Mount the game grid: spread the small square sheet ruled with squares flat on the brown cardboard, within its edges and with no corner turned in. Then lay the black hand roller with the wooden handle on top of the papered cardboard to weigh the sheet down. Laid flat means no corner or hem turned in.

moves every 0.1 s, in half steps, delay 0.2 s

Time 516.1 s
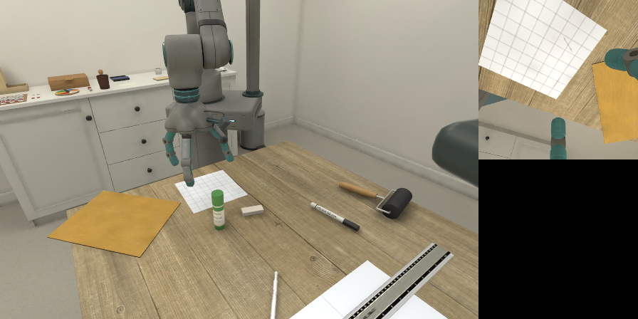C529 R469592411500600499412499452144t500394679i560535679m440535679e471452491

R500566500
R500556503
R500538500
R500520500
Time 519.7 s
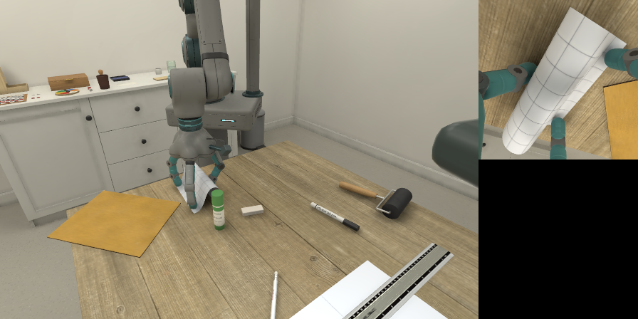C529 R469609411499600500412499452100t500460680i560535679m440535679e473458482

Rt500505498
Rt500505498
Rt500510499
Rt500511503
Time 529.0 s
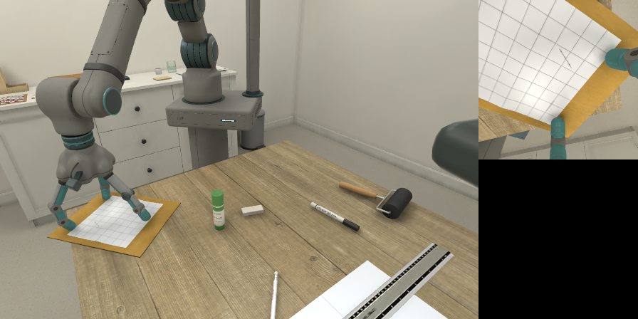C529 R412609387499600501404499527158t500373668i561535678m440535680e449472463

Rm501501498
R502498501t500520509i495497500m503498499
R510478500t500533511i489494501m510494500
R520452501498498499500t500532508m511493500
R534428502496494499500t500523502i490494500m510494500
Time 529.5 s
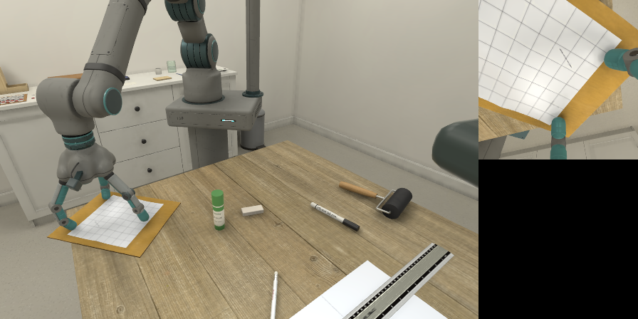C529 R413607388499600500404499527139t500393676i556532679m443533679e450471464

R549418506493492499500t500516500i490494500m510494500
R566422507487488500500t500515500i489494500m510494500
R578432508483486502500t500516500i490494500m510494500
R588446511480486502500t500515500i490494500m510494500
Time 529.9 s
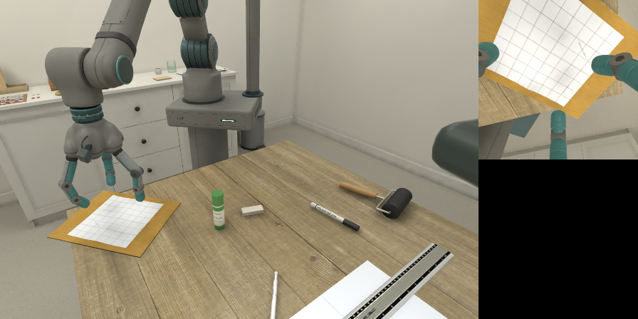C529 R423591388499600494402500521100t500421679i543525679m457525679e456460475

R595458512479484501500t500512500i495497500m504498500
R600472513479484501500t500512500i496498500m504498500
R602482513476482501500t500512500
R604492511479480501500t500512500
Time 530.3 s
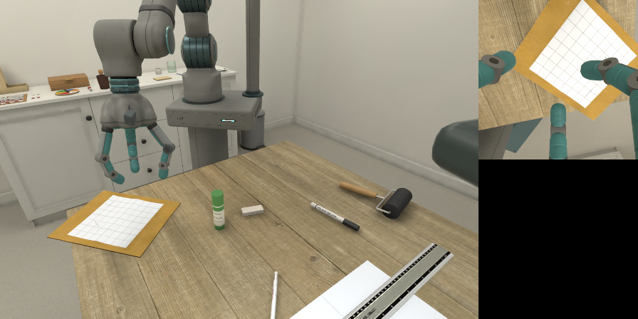C529 R444581390498597478400501509075t500438679i535520679m465521679e463451492

R604498511482480501500t500512500
R604502511486480499500t500512500
R604500511488478498500t500504500i499499500m501499500
R604500511491478498500t500505498i491494496m509494497
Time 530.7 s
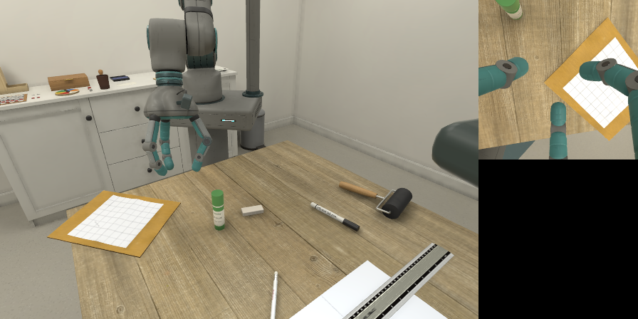C529 R467580392502593464400500495063t500454679i534520679m466520679e468449503

R605500509495478496500t500504500i501500500m499500500
R605500509498478496500i502502501m498501501
R603500508498478499500t500503501
R603500508498476499500
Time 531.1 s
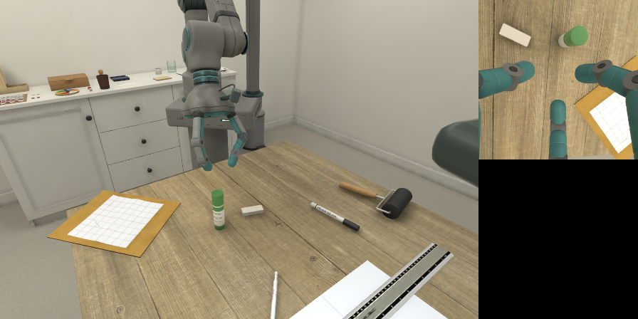C529 R490580395508592461402500478056t500460679i532518678m468518678e471449505

R603500508500476497500i501500500m499501500
R603500508500478497500
R605500507500478497500
R605500509504478498500
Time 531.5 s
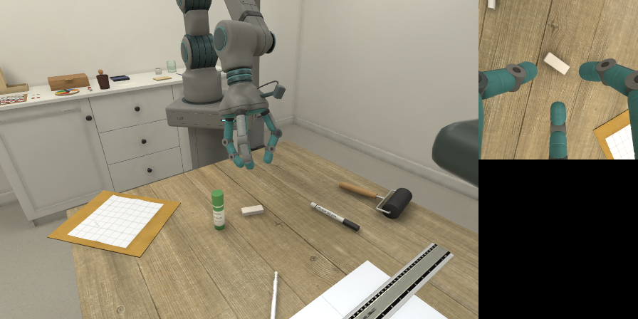C529 R513580397515591462407499462058t500461679i533519679m466519679e476450504

R606500508507478498500
R605500507507478498500
R605500507506480499500
R605504507503480500500
